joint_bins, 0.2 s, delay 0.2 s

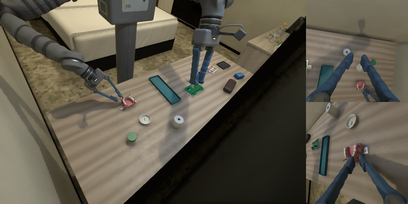R joints -17 70 -8 120 93 -41 30, 441 -305 51, 48 54 -69, 14 -83 -55, 12. L joints 100 -7 -90 45 -117 88 29, 712 -123 306, 35 -20 -91, -1 -98 21, 22. Camera 896 -529 609, -45 49 -75, 60 79 16

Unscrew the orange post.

129 129 126 127 127 129 210 16 128 128 128 128 128 128 128 45
